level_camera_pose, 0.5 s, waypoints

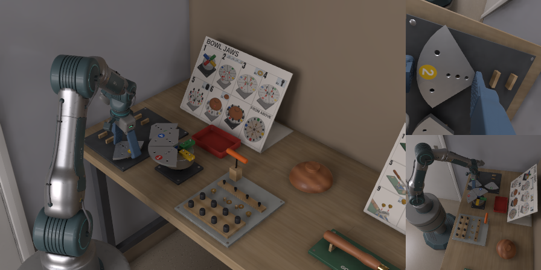R -309 1174 1585, -15 97 17, -68 -23 70, 90. Base. Camera 1202, 0 59 81, 100 1 0
R423793646485597517432477570090 B500500500

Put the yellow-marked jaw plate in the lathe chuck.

R423793646485597517432477570073
